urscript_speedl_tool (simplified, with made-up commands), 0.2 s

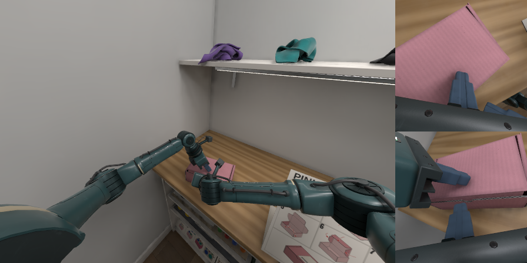R 32 477 396, -4 66 75, 96 24 -16, 0. L 53 486 461, 49 87 4, 27 -11 -96, 0. Base. Head 19 31. Camera 591, 0 51 86, 100 0 0

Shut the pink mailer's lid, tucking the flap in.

right: speedl(in_tool([0.000, -0.002, -0.004, 0.00, 0.00, 0.00]), a=5)
right: rq_move(255)
left: speedl(in_tool([-0.027, 0.009, 0.040, 0.00, 0.00, 0.00]), a=5)
left: rq_move(255)
set_base([0.000, 0.000, 0.00])
set_head([0.00, 0.00])
